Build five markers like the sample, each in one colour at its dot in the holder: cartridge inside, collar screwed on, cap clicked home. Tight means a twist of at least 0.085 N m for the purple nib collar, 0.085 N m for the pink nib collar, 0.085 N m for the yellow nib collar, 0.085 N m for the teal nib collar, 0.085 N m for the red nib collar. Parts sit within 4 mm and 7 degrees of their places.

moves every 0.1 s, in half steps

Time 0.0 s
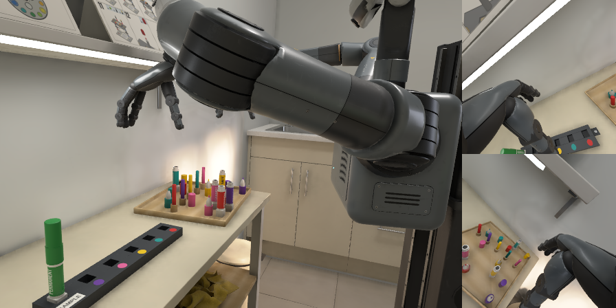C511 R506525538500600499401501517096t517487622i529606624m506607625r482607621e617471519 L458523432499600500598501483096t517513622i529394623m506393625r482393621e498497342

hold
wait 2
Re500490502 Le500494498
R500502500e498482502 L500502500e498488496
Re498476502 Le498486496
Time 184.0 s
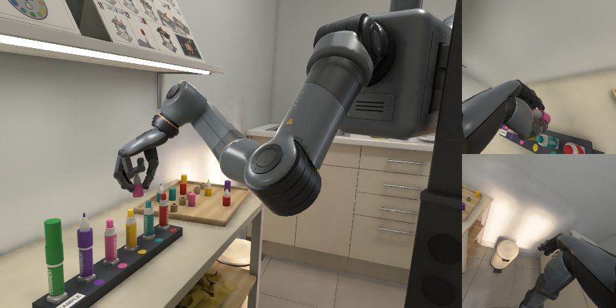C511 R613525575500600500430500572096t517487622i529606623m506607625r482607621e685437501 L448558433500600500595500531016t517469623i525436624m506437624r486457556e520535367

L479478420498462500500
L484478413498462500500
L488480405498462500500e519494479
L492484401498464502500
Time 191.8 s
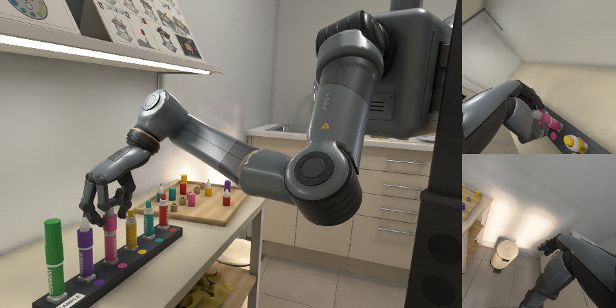C511 R613525575500600500430500572096t517487622i529606623m506607625r482607621e684436501 L445564399499600500574501568029t516476623i526431624m506430624r487460567e533536361

L498500500498500498500t500496500i500504500m500505500
Lm500505500
Lt500497500i500504500m500504500
Lt500497500
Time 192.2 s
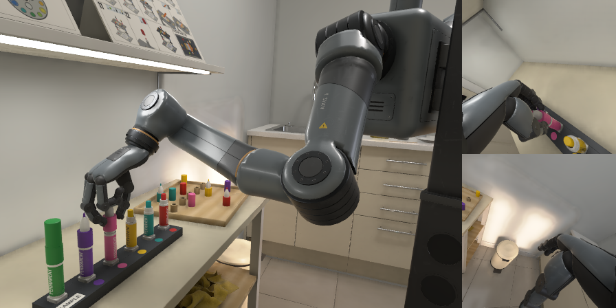C511 R613525575500600500430500572096t517487622i529606623m506607625r482607621e684437501 L445564399500600499574501568021t517473623i525435624m506436625r487460567e533536361

L500500500500506500500t501498500i500501500
L500500500502532500500t501491498i500503499m500504498r500500498
L500500500502562500500t502485496i500506498m500507497r500500497e536462446
L502500498500586500500t501483495i499507498m500507497
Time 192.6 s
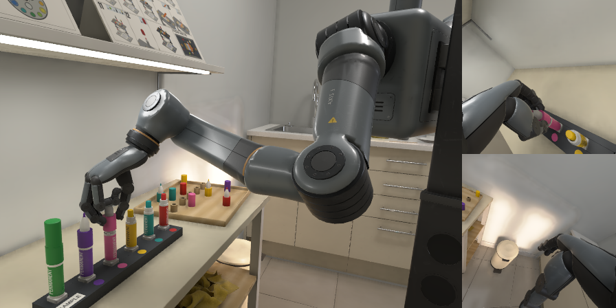C511 R613525575500600500430501572096t517487622i529606623m506607625r482607621e685437501 L445564399500600499588500548017t517471623i525436624m506437624r487460565e537532355

L502500498500600500500t501483495i499509498m500509497r500500497
L502500500502606500500r500500497
L502500500502606500500r500500497e516414445
L502500500502604500500r500500497
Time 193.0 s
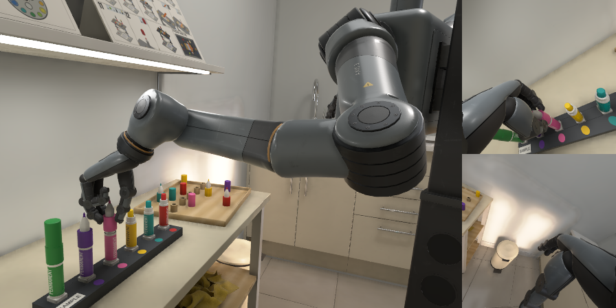C511 R613525575500600500430500572096t517487622i529606623m506607625r482607621e685437501 L445564399500600498596499472016t517470623i525437625m506438624r487459561e543516342

L500502498502598498500t501485496i499507498m500507497
L500502496502594498500t501486496r500499497e457430483
L500502498502592498500
L500502500502596498500t501487496i500506498m500506498r500499498
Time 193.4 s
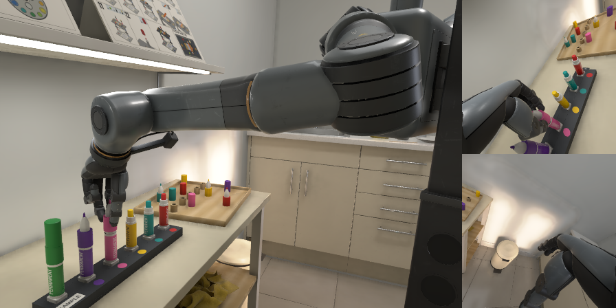C511 R613525575500600500430500572096t517487622i529606623m506607625r482607621e685437501 L445564399500600498555499416016t517470623i525437624m506438624r487459558e535501338

L498500500502602498500r500499499
L498500500502606498500r500499499
L500500500502606498500t501486496r500499499
L500500500502598498500t501485496i499507498m500507497
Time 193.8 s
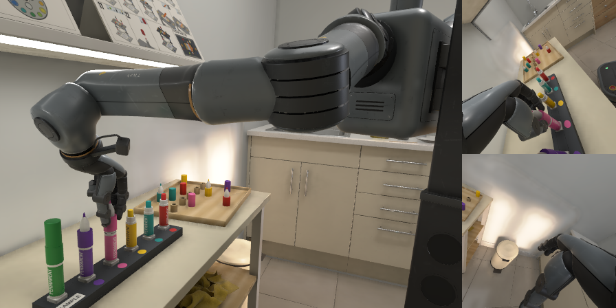C511 R613525575500600500430500572096t517487622i529606623m506607625r482607621e685437501 L445564399499600499479499402017t517470623i525437624m506438624r486457557e519503345

L500500500500584498500
L500500498500558498500
L500500498500528498500
hold
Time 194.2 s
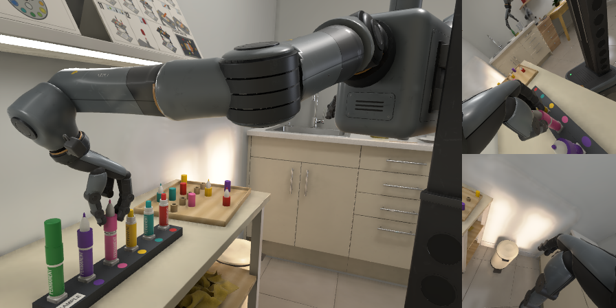C511 R613525575500600500430500572096t517487622i529606623m506607625r482607621e685436501 L445564399500600500440500420016t517470623i525437624m506438624r486457556e509503352

hold
hold
hold
hold
L498502502
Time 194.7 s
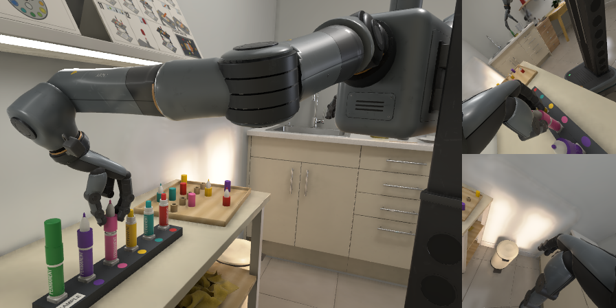C511 R613525575500600500430500572096t517487622i529606623m506607625r482607621e684436501 L445564399500600500440500420016t517470623i525437624m506438624r486457556e509503352

hold
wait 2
L500500500t500493498i500503499m500503499
L500498500500496500500t500500501i500501500m500501500
L500498500500468502500t500501500i500499500m500499500
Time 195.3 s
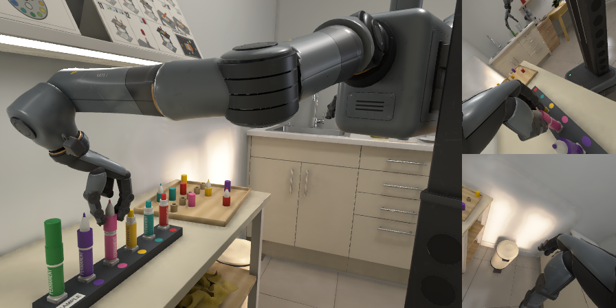C511 R613525575500600500430500572096t517487622i529606623m506607625r482607621e684436501 L445564399500600500440500420017t517471623i525436624m506437624r486457556e509503352

L502500500500436502500t500501500i500498500m500498500e546496463
L504500498500414500500t500501499i500497500m500498500
L502500500500400500500t500502500i500497500m500497500
L500498500500394500500t500503500i500497500m500497500
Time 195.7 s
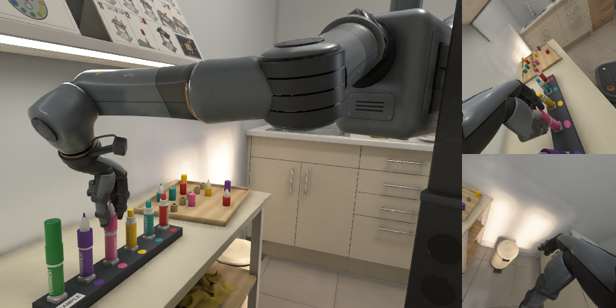C511 R613525575500600500430500572096t517487622i529606623m506607625r482607621e684437501 L445564399500600499496499400023t516473623i525433624m506435625r486457556e522502343

L500500500500394502500m500496500r500501502
L500500502500400502500i500498500r500501505e577524481
L500498504500402502500r500501505e574562499
L500498504500402502500r500501505
